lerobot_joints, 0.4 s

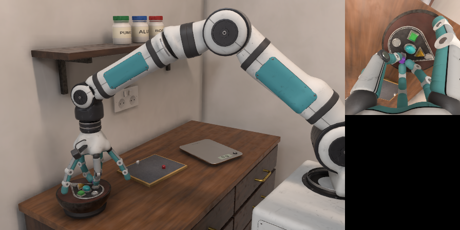R joints -23 41 78 0 61 48, 641 253 91, -1 0 -100, 91 -41 -1, 12, tips 0 -14 146, 89 -29 145, 8 11 146, -8 11 146, -89 -29 145. Torso joints 623. Base. Camera -102 784 540, 62 -73 -28, -77 -64 -1
{"j1.pos": -23.4, "j2.pos": 41.3, "j3.pos": 78.2, "j4.pos": 0.2, "j5.pos": 60.7, "j6.pos": 47.7, "grip.pos": 8, "thumb_x.pos": 0.0, "thumb_y.pos": -14.4, "thumb_z.pos": 146.2, "index_x.pos": 88.7, "index_y.pos": -28.8, "index_z.pos": 145.1, "middle_x.pos": 8.3, "middle_y.pos": 10.9, "middle_z.pos": 146.3, "ring_x.pos": -8.4, "ring_y.pos": 11.1, "ring_z.pos": 146.3, "little_x.pos": -89.5, "little_y.pos": -28.6, "little_z.pos": 145.5, "t1.pos": 623.1, "forward.pos": 0.0, "left.pos": 0.0, "turn_left.pos": 0.0}

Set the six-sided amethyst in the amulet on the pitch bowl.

{"j1.pos": -23.4, "j2.pos": 41.6, "j3.pos": 78.6, "j4.pos": 0.3, "j5.pos": 59.9, "j6.pos": 47.6, "grip.pos": 0, "thumb_x.pos": 0.0, "thumb_y.pos": -9.1, "thumb_z.pos": 143.3, "index_x.pos": 88.8, "index_y.pos": -28.9, "index_z.pos": 145.0, "middle_x.pos": 4.6, "middle_y.pos": 6.3, "middle_z.pos": 143.4, "ring_x.pos": -4.8, "ring_y.pos": 6.6, "ring_z.pos": 143.4, "little_x.pos": -89.4, "little_y.pos": -28.5, "little_z.pos": 145.5, "t1.pos": 623.1, "forward.pos": 0.1, "left.pos": 0.1, "turn_left.pos": 0.0}
